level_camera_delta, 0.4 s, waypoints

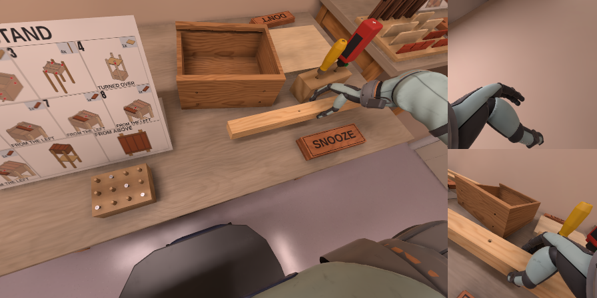R 316 394 329, -40 91 -14, -33 0 95, 34, tips 12 15 105, 16 62 105, 3 62 105. L -382 -91 239, -3 71 71, 4 71 -71, 64, tips 13 -1 104, 18 -78 105, 3 -78 106. Base. Head -19 47. Camera 1184, 9 90 42, 99 -10 0

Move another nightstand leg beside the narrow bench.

R499436500500500500485t503533488i500477493m501487496 L498500499500500500501t499501500m500499500 B500498500
